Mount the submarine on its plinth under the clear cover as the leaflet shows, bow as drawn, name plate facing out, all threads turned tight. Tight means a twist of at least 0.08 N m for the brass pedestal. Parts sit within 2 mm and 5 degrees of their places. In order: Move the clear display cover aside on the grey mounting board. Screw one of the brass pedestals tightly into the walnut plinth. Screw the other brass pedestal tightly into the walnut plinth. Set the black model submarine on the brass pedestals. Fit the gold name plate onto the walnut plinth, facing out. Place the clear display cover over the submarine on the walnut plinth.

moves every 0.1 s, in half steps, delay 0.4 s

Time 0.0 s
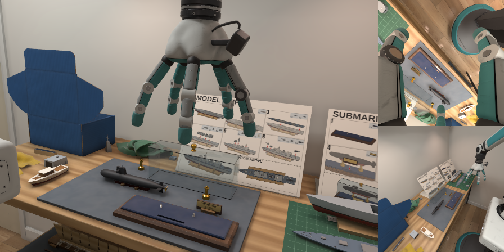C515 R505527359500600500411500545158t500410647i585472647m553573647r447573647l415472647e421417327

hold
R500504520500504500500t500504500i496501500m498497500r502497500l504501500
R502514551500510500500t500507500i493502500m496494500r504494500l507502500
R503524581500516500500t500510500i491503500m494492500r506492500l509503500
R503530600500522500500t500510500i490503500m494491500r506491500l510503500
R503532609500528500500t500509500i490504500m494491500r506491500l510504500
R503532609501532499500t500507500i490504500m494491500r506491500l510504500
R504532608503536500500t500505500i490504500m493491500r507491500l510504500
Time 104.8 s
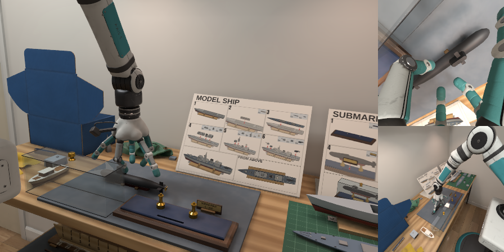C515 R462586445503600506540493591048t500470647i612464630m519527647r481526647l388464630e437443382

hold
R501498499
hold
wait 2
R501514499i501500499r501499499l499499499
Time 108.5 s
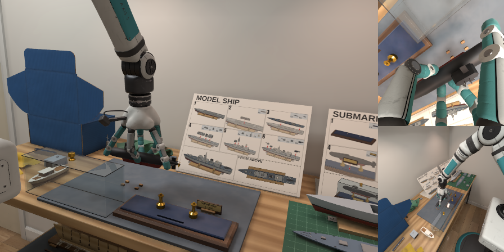C515 R474572433503600507539493592026t500479645i597469642m512517645r488517646l406469643e439434369

R553474437
R553486437
R553504437
R545530448
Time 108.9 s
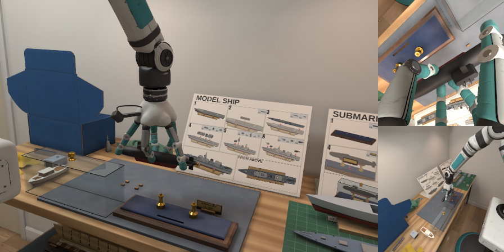C515 R485567421503600507539493592026t500479645i596469642m512517645r488517646l410470645e441431362

R529554464
R516560479
R506552492
R500534497
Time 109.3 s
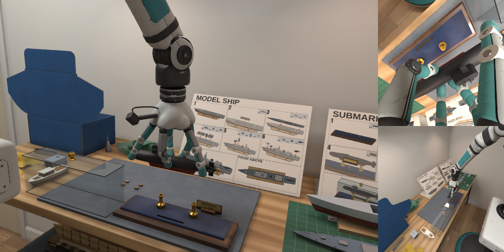C515 R497568407502600507539493592026t500479645i596469642m512517645r488517646l411471645e446430355

R497514497
Rt500517490m496487493r505486492
hold
hold
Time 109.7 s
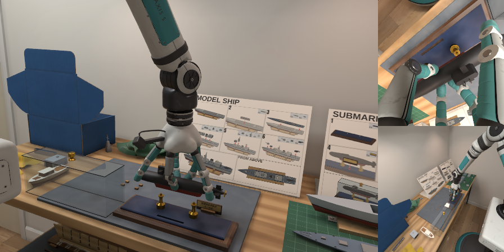C515 R499579404502600506539493592026t500479645i596469642m512517645r488517646l411471645e452435359

hold
hold
R500498500
hold
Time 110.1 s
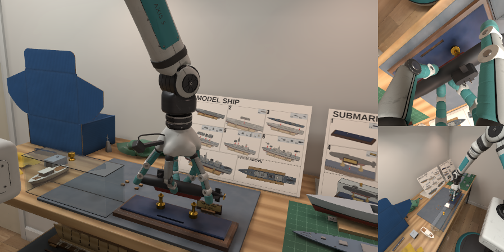C515 R499579404503600506539493592026t500479645i596469642m512517645r488517645l411471645e452435360

R499498499
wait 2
R500500497503502503500
R501504499
R501506499m496487494r504485493
R500506497503500500500
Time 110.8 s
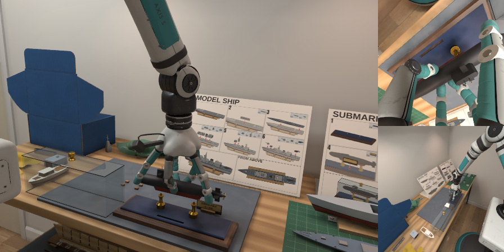C515 R499579404503600506539493592026t500479645i596469642m512517645r488517645l411471645e452435360

R499506499
R499506499500500500500
R499506499
R500506497
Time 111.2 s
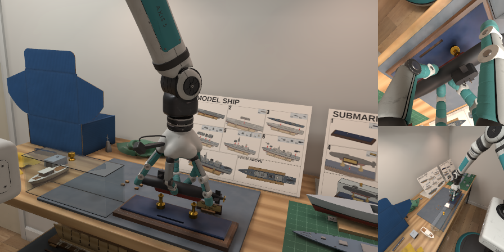C515 R499581404502600508539492592026t500479645i596469642m512517645r488517646l411471645e453436360

R500506497
R500506497
R499504499
hold
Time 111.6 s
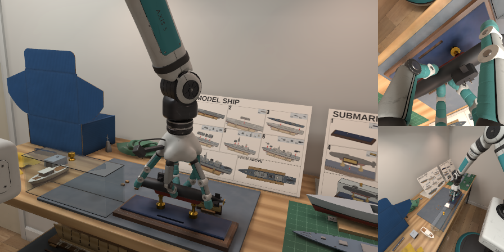C515 R499582404502600508539492592026t500479646i596469642m512517645r488517646l411471645e454436360

hold
Rt500509495m498493497r502492496
Rt500499500m500499500r500499500
Rm500501500r500501500
Rm501501500r499501500
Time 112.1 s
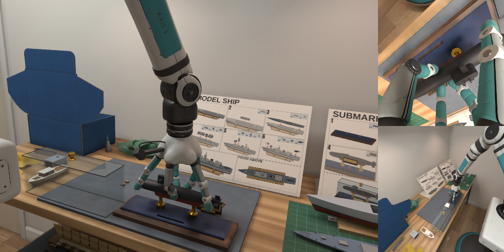C515 R499583404502600508539492592026t500479646i596469642m512517645r488517646l411471645e455437361

Rt500500499m501501500r499501500
Rt500499500m501501500
Rt500495500i501500499m504504500r496504500l498500499
Rt500493500i509497494m505506500r495506500l488496493
Rt500495501i512496491m504505501l482494489
Ri513496490l482494488
Ri508497493r499501501l488496491
Ri507498494l493498494
